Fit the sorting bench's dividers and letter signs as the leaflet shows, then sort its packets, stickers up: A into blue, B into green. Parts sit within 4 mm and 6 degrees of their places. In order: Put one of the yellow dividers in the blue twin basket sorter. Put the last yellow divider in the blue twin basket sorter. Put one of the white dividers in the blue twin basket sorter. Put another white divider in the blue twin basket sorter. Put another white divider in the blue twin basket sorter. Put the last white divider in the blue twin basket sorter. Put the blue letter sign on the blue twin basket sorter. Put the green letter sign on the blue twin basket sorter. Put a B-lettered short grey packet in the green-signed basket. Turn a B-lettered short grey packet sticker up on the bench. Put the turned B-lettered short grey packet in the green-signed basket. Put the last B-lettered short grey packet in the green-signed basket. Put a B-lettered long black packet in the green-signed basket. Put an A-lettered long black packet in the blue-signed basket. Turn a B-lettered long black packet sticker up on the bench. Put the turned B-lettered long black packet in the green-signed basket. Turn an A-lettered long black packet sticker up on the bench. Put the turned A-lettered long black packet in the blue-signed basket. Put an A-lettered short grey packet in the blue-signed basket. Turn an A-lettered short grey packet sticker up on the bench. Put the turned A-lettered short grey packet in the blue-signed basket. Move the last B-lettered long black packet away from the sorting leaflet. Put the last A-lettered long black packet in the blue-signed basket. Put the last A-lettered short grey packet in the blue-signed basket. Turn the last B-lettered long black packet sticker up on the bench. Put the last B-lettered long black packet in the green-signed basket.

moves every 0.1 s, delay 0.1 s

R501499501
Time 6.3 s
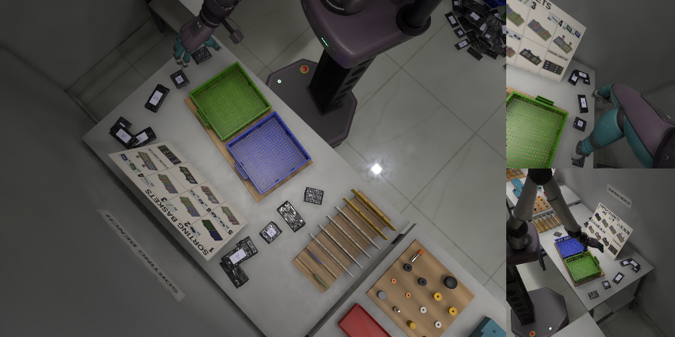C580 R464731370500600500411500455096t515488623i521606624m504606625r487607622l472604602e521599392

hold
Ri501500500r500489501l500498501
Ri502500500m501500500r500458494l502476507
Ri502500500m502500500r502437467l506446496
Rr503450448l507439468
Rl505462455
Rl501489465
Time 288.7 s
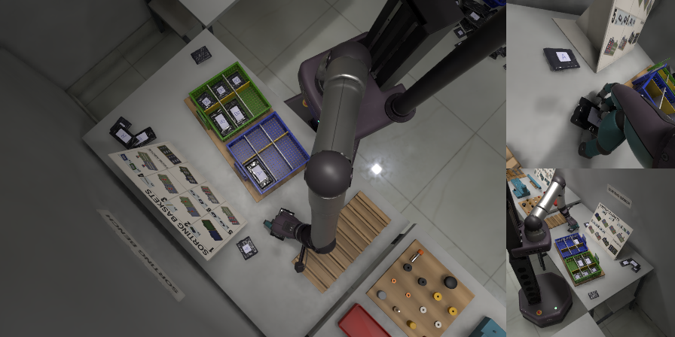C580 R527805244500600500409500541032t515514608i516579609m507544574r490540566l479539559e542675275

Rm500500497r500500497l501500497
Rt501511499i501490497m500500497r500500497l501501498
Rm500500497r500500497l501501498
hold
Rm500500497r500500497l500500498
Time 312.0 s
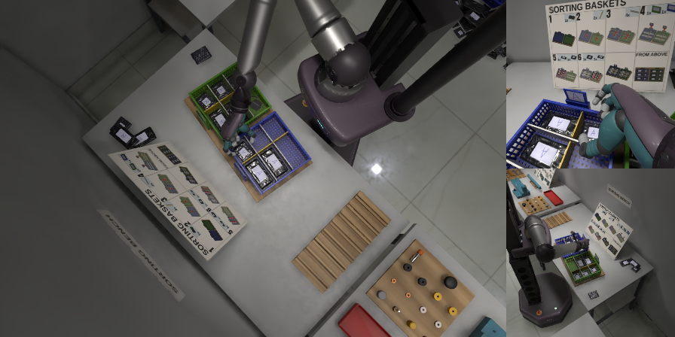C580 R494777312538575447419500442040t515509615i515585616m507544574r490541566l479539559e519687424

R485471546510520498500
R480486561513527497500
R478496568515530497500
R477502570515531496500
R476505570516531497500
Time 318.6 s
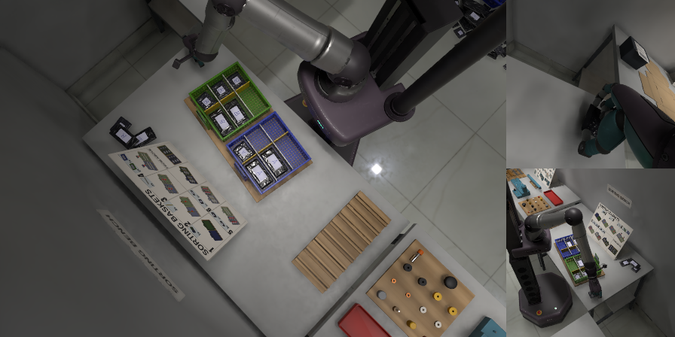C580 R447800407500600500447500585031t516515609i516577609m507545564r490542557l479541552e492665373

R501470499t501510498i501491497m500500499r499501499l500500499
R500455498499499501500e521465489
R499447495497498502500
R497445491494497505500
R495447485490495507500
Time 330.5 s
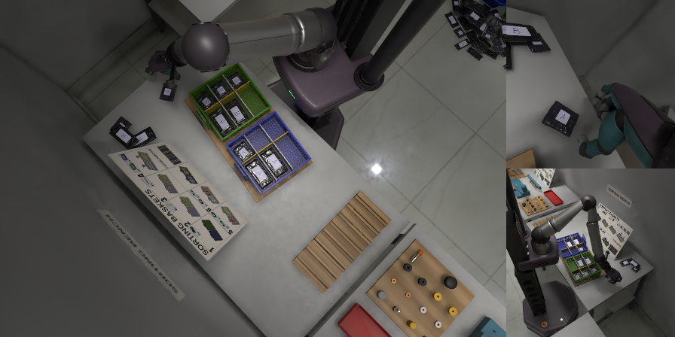C580 R422789381500600500402500520041t515509617i515585618m507544574r490540566l478539560e478664340

R513500486 B504484500
R513500486e509499486 B504485500
R513500487e509499487 B504485500
R513500487e509499487 B504485500
R512499488e510500487 B504486500
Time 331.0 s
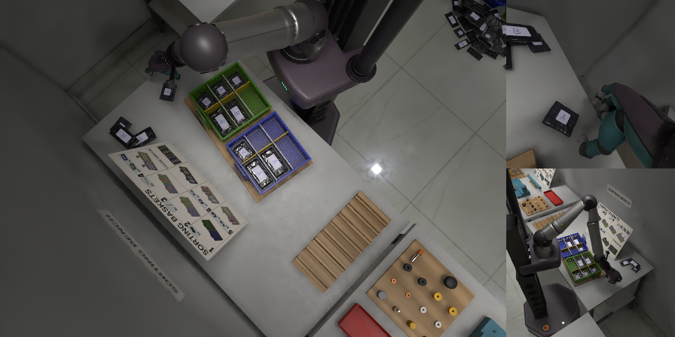C580 R422789381500600500402500520041t515509617i515585618m507544574r490540566l478539560e477664339

R511499488e510500488 B503487500
R511500488e510500488 B503487500
R511500490e509500489 B503488500
R509500491e508500490 B503489500
R509499491e508500491 B503490500
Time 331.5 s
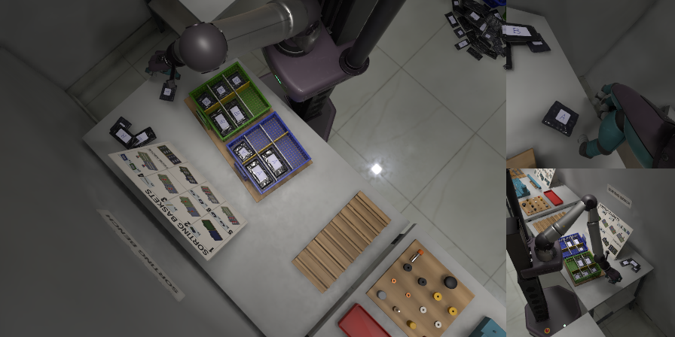C580 R422789381500600500402500520041t515509617i515585618m507544574r490540566l478539560e477664339

R508499492e507500492 B502491500
R507499493e507500493 B502492500
R506499494e506500494 B502493500
R506500495e505500495 B502494500
R505500496 B501495500
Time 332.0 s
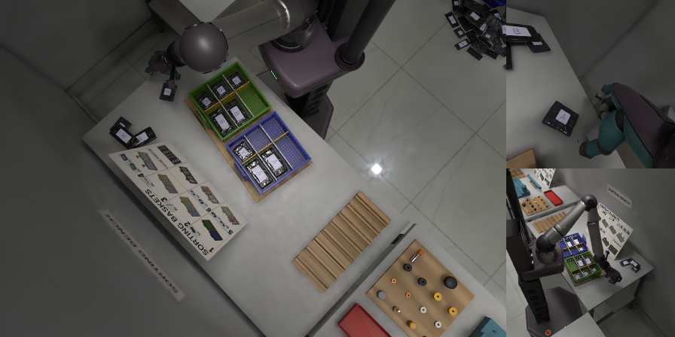C580 R422789380500600500402500520041t515509617i515585618m507544574r490540566l478539560e477664339

R504500497 B501496500
R503499498 B501497500
hold
hold
hold
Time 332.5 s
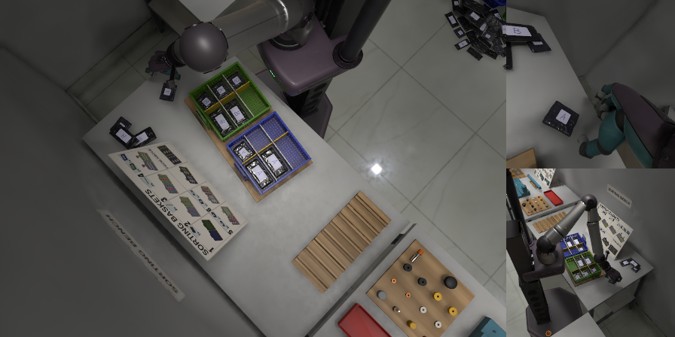C580 R422789380500600500402500520041t515509617i515585618m507544574r490540566l478539560e477663339

R502509498e500514489
R502520495e501529478
R503530493e503545469
R502532494e505550468
R502528497e506545473
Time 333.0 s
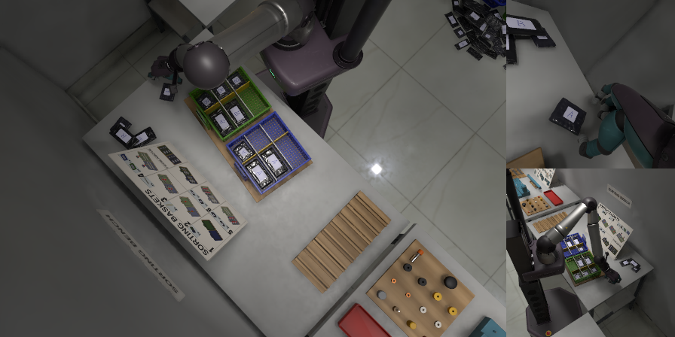C580 R423796378500600500402500520041t515509617i515585618m507544574r490540566l478539560e477672333

R501521500500500501500
R501514501
R500509501t500503497i500496493e504517491
R500509501t501505493e504517492
R499510501t501506493i501496493e505519491
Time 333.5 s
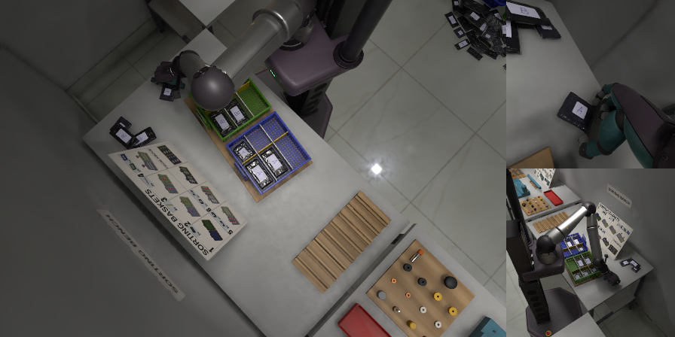C580 R423803378500600500402500520038t515509615i515582614m507544574r490540566l478539560e479685326

R499508501t501505494i501496495e506519491
R500506501t501503498i500498499e506516492
Rt500502502i500496501l500500499e504510494
Rt500506503i500493501m500500497r500500497l501501498
Rt500510501i501489499l501501497
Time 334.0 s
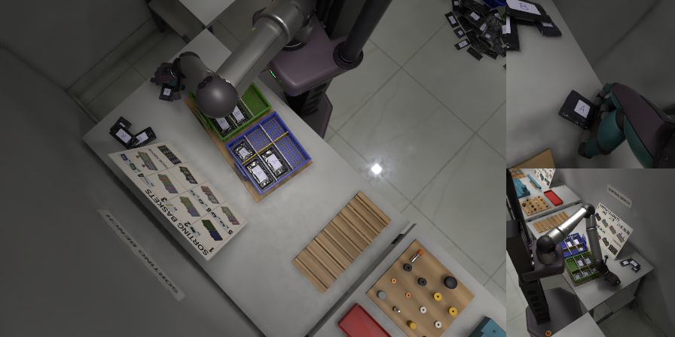C580 R423805378500600500402500520032t515514608i516579609m507544574r490540566l478539559e481690323

Rm500500497r500500497
Rt501511499i502490497m500500497r500500497l501500498
Rm500500497r500500497l500500498
R501504501
Rm500500497r500500497l500500498
hold
Rm500500497r500501497l500501498
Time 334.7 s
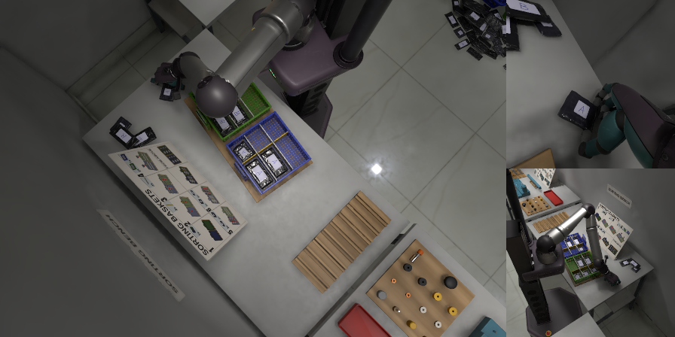C580 R423805378500600500402500520031t515515608i516578609m507544567r490540559l479540554e481690323

R501503501e503507496
R501502501m500501497l500501498e505509495
Re506511494
R501501501t501510499r500501499l500501499e507510493
Re507511493
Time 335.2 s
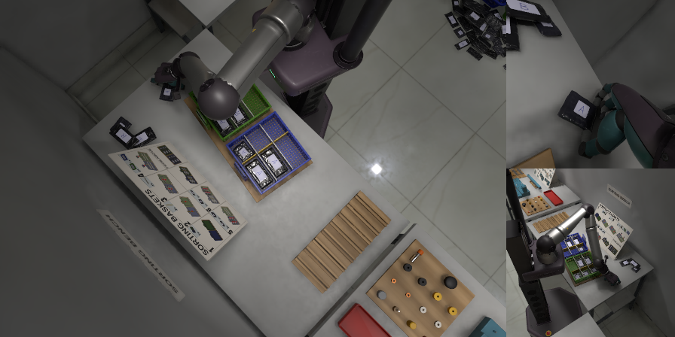C580 R423805378500600500402500520031t515515608i516578609m507545563r490541557l478541552e482692322

hold
R501500501i501491498r500502499e506510495
R501498501e506505495
R501494501e506501496
R500491501t501507499i500494498r499500501
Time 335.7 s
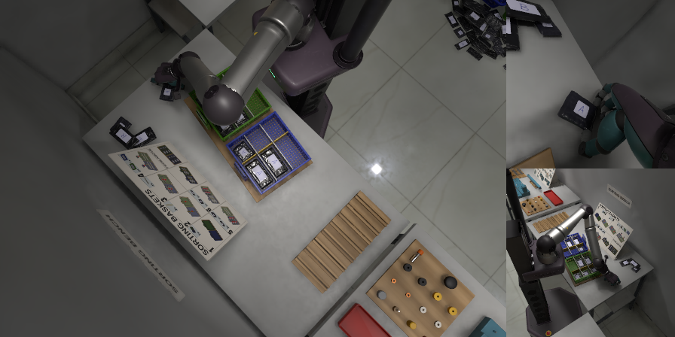C580 R423804378500600500402500520031t515515609i516577609m507545563r490543556l478542551e485695320

R500487501m500500501l501500501
R501486501
R501489501
Rt500508499i501493498m500500501
hold
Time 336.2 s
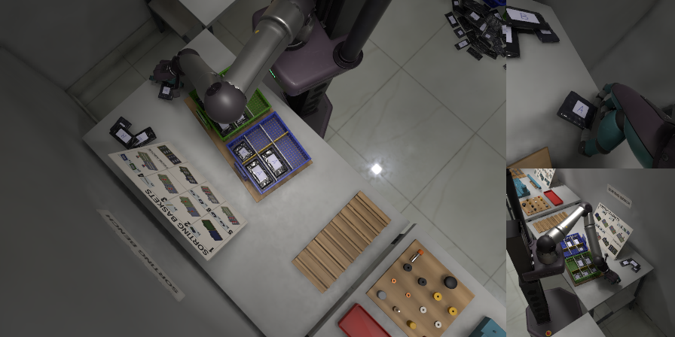C580 R423800377500600500402500520030t516516609i516577609m507545564r489543557l478542552e486691320

R500499502t500509498i501491497
Rm500500499r500500499l500500499
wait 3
R500499502
hold
hold
R500500501
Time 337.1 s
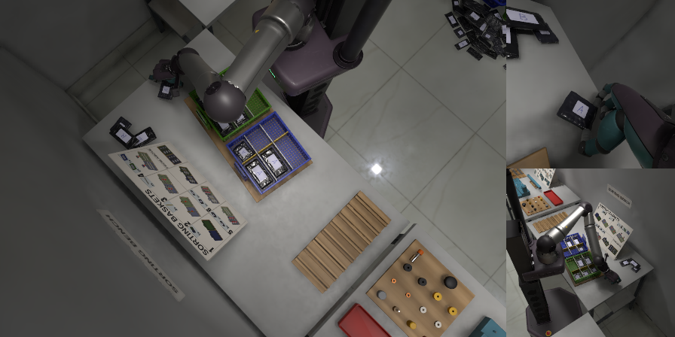C580 R423799378500600500402500520030t516516609i516577608m507545563r490543556l478542551e486690320

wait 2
R500485501
R500470501
R500453501
R501446500e513435520
R502442496501499500500e521429524
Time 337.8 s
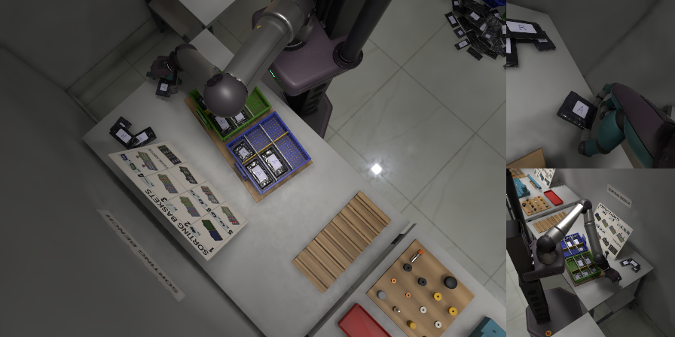C580 R422791378500600500402499520030t516516609i516577608m507545563r490543556l478542551e487681322

R504442489503497500500e531429527
R507443477506494501500e545433526
R510444465509491502500e555436530
R513448452512488502500e558442534
R515453444515486503500e553448540
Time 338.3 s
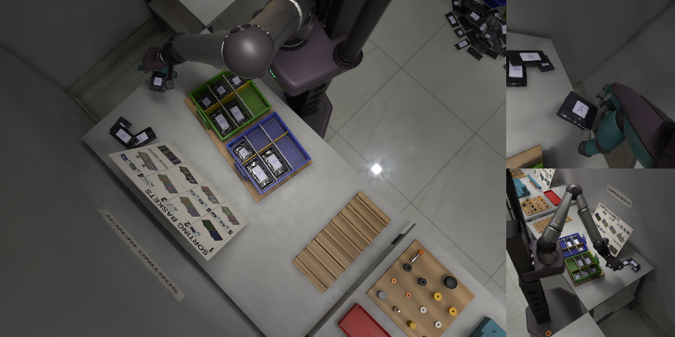C580 R424765371498600506401497514030t516516609i516577608m507545563r490543556l478542551e503650333

R518456440516485503500e544457542
R523459440517484504500e537466540
R534465443517484503500e535475533
R545471447518483503500e535483525
R557481456518483503500
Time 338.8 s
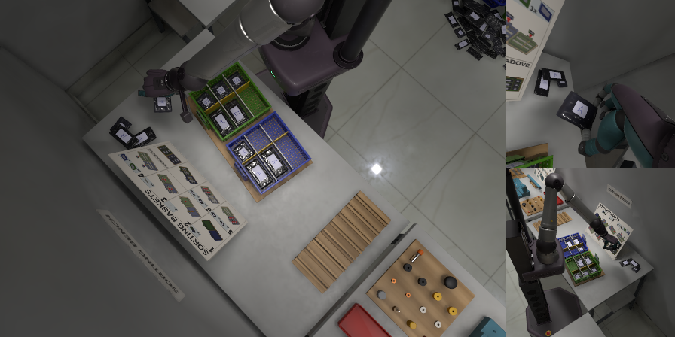C580 R434746345489595529401491489030t516516609i516577608m507545563r490543556l478542551e524632350

R565490465517484503500
R571501476515485503500
R574507484514487503500e530499508
R575512490513488502500e530502503
R576514492513489502500e530505500
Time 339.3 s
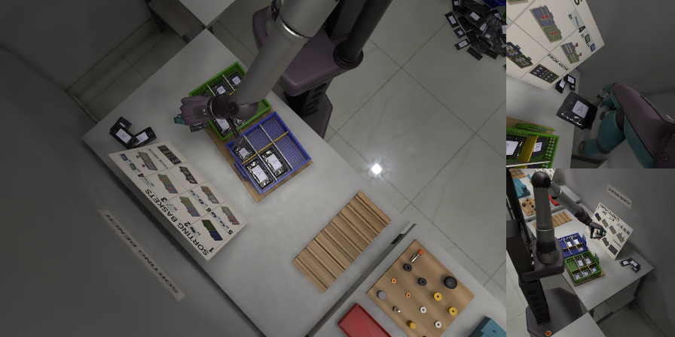C580 R462741330474584547407492464030t516516609i516577608m507545563r490543556l478542551e538628357

R576515493513489502500e529507497
R574517493512489502500e530510494
R568523495511490501500
R558532496510492501500e524520475
R540542497507495500500e520528464
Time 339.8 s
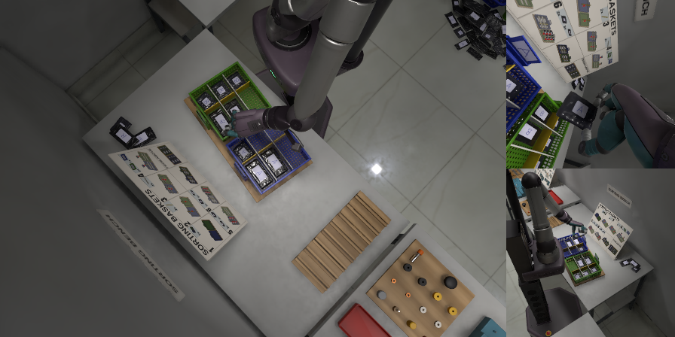C580 R494748327461573556416497446030t516516609i516577608m507545563r490543556l478542551e552632356

R522549499504497500500e520534459
R508553500e521539458
R502552501500500499500e520542461
R500549501e517541466
R499542502e514537472
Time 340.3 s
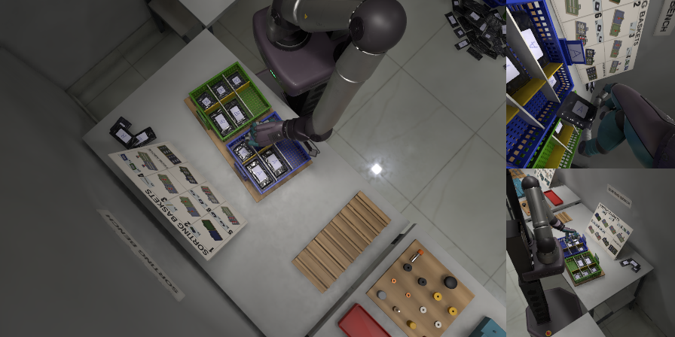C580 R505770326458569559419500442030t516516609i516577608m507545563r490543556l478542551e563651336

R499527501t499510497i501492498m500500499e509525483
R499512501
R500503501
hold
hold
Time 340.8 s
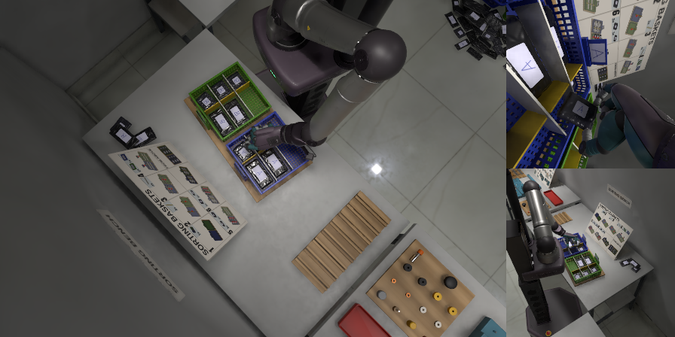C580 R505780326458569559418500442030t515517608i516578609m507545563r490543556l478542551e566657332

R500507500
R499514500
R499519500500499500500
R500519501
R500516501
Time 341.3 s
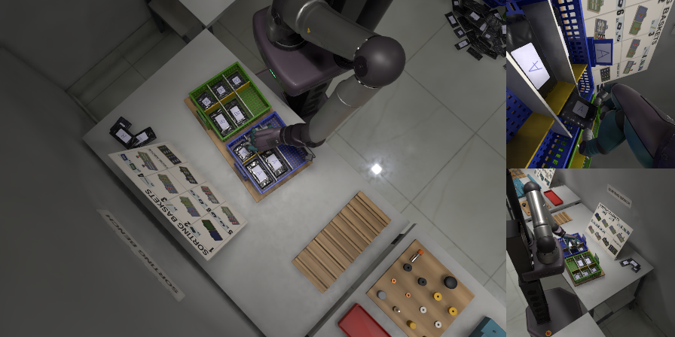C580 R505784326458569559419500442030t515517608i516578609m507545562r490543556l478542551e567661330

R500513501
R500508501
hold
hold
hold
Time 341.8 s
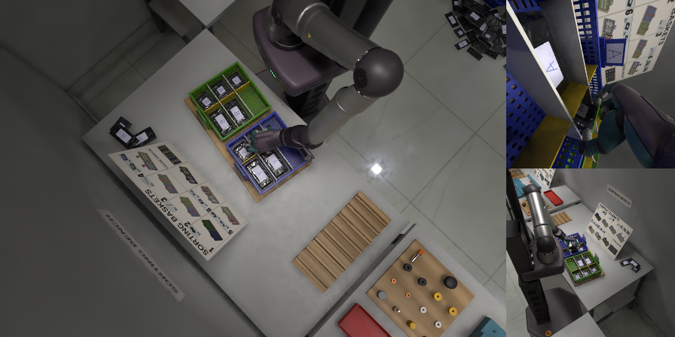C580 R505789326458569558419500441030t515517608i516578609m507545562r490543556l478542551e568666327

R500499500t500507499i501493499
R500498500t500502500i500498500
R501496499t500499502i500501502
R502495498
R502492498t500497505i500503505e500494504
R501491498t500496505i500505506m500499504r500499502l501498502e500492505
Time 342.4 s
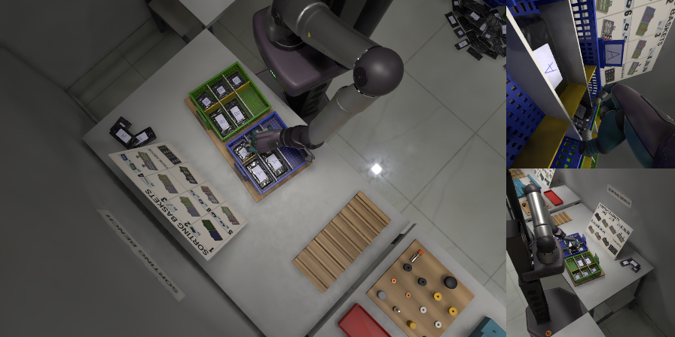C580 R506788326458569558419500441031t515516610i516579610m507545562r490543556l478542551e568665327

R500492500t500496504m500498507r500498506l501497503
Rt500497502m500499509r500499505l501498505
Rt500497501
Ri499500500m500501504r500500502l500500503
Rr500500502
